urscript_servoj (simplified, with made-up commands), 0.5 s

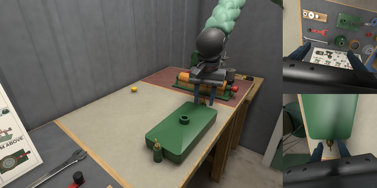R joints 130 20 -115 132 -66 60 -9, 468 49 61, 0 0 -100, 96 27 0, 43. L joints 16 109 3 106 113 -103 16, 538 659 275, 0 0 -100, 0 100 0, 110. Torso joints 454. Camera 247 567 366, 66 -61 -45, -70 -71 -7
right: servoj([2.2666, 0.3541, -2.0065, 2.3019, -1.1447, 1.0554, -0.1509])
right: rq_move(156)
left: servoj([0.2852, 1.8944, 0.0474, 1.8440, 1.9688, -1.7988, 0.2798])
left: rq_move(0)
set_torso([0.454])

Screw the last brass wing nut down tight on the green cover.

right: servoj([2.2530, 0.3223, -1.9687, 2.2491, -1.1226, 1.0840, -0.2551])
left: servoj([0.2831, 1.8952, 0.0490, 1.8422, 1.9695, -1.7990, 0.2786])
set_torso([0.453])
